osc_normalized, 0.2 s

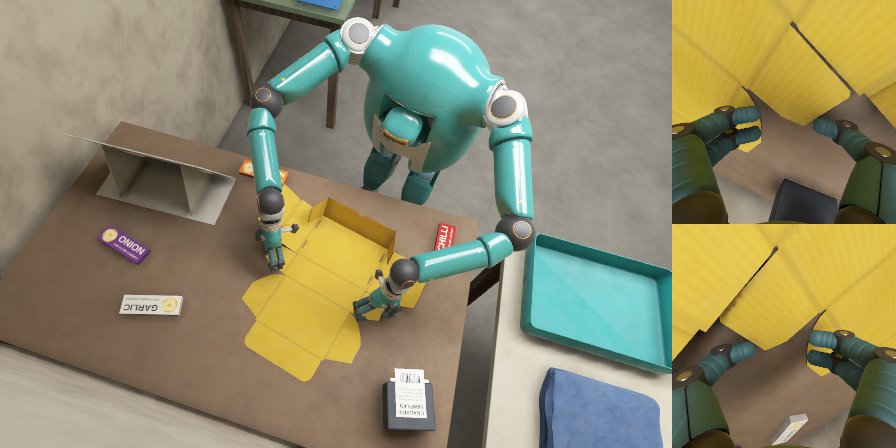R 634 -135 23, 29 12 -95, 51 82 26, 53, tips 0 -38 133, 12 31 130, -12 31 130. L 609 215 22, 31 -7 -95, -63 73 -26, 53, tips 0 39 134, 12 -31 131, -12 -31 130. Base. Camera 948 247 1146, -42 -22 -88, -56 83 5

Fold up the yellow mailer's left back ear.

[-0.008, 0.021, 0.069, 0.131, -0.091, 0.022, 0.38, 0.000, 0.014, -0.013, 0.000, 0.000, 0.000, 0.000, 0.000, 0.000, -0.005, -0.016, 0.064, -0.114, -0.110, -0.025, 0.38, 0.000, -0.011, -0.017, 0.000, 0.000, 0.000, 0.000, 0.000, 0.000, 0.000, 0.000, 0.000]
